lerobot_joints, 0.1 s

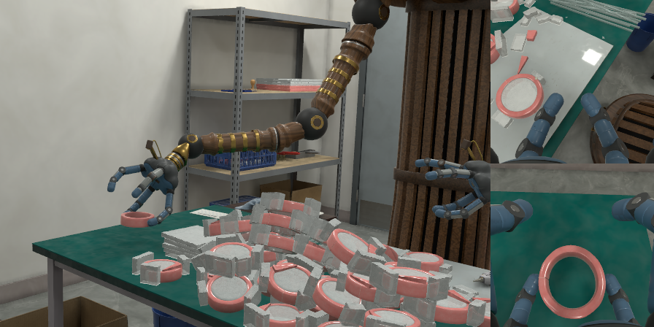R joints 11 28 25 60 34 -42 79, 906 -503 111, 85 3 -53, -35 -72 -60, 130, tips 0 -73 179, 73 0 179, 1 76 179, -77 -1 179. L joints 9 -33 17 127 66 -83 55, 388 183 158, 47 -70 -53, -38 -71 60, 152, tips 0 142 158, 140 0 160, 0 -30 179, -30 0 179. Torso joints 484. Camera 2014 884 520, -75 -65 -16, -66 75 4
{"right_j1.pos": 10.5, "right_j2.pos": 27.7, "right_j3.pos": 24.9, "right_j4.pos": 60.3, "right_j5.pos": 33.9, "right_j6.pos": -42.4, "right_j7.pos": 78.5, "right_grip.pos": 67, "right_thumb_x.pos": 0.0, "right_thumb_y.pos": -73.5, "right_thumb_z.pos": 179.2, "right_index_x.pos": 73.1, "right_index_y.pos": 0.0, "right_index_z.pos": 179.2, "right_middle_x.pos": 1.0, "right_middle_y.pos": 76.2, "right_middle_z.pos": 179.0, "right_ring_x.pos": -76.6, "right_ring_y.pos": -1.5, "right_ring_z.pos": 179.1, "left_j1.pos": 8.9, "left_j2.pos": -33.1, "left_j3.pos": 16.5, "left_j4.pos": 126.8, "left_j5.pos": 65.9, "left_j6.pos": -82.6, "left_j7.pos": 55.3, "left_grip.pos": 78, "left_thumb_x.pos": 0.0, "left_thumb_y.pos": 141.6, "left_thumb_z.pos": 158.3, "left_index_x.pos": 140.1, "left_index_y.pos": 0.0, "left_index_z.pos": 160.4, "left_middle_x.pos": 0.0, "left_middle_y.pos": -30.3, "left_middle_z.pos": 179.4, "left_ring_x.pos": -30.3, "left_ring_y.pos": 0.0, "left_ring_z.pos": 179.4, "t1.pos": 484.3}

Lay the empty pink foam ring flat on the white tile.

{"right_j1.pos": 10.6, "right_j2.pos": 27.7, "right_j3.pos": 24.9, "right_j4.pos": 60.3, "right_j5.pos": 34.0, "right_j6.pos": -42.4, "right_j7.pos": 78.4, "right_grip.pos": 65, "right_thumb_x.pos": 0.0, "right_thumb_y.pos": -73.3, "right_thumb_z.pos": 179.2, "right_index_x.pos": 73.3, "right_index_y.pos": 0.0, "right_index_z.pos": 179.2, "right_middle_x.pos": -2.7, "right_middle_y.pos": 73.8, "right_middle_z.pos": 179.2, "right_ring_x.pos": -73.8, "right_ring_y.pos": 3.5, "right_ring_z.pos": 179.4, "left_j1.pos": 8.9, "left_j2.pos": -33.1, "left_j3.pos": 16.5, "left_j4.pos": 126.8, "left_j5.pos": 65.9, "left_j6.pos": -82.6, "left_j7.pos": 55.3, "left_grip.pos": 78, "left_thumb_x.pos": 0.0, "left_thumb_y.pos": 141.9, "left_thumb_z.pos": 158.2, "left_index_x.pos": 140.2, "left_index_y.pos": 0.0, "left_index_z.pos": 160.4, "left_middle_x.pos": 0.0, "left_middle_y.pos": -30.0, "left_middle_z.pos": 179.3, "left_ring_x.pos": -30.0, "left_ring_y.pos": 0.0, "left_ring_z.pos": 179.3, "t1.pos": 484.3}
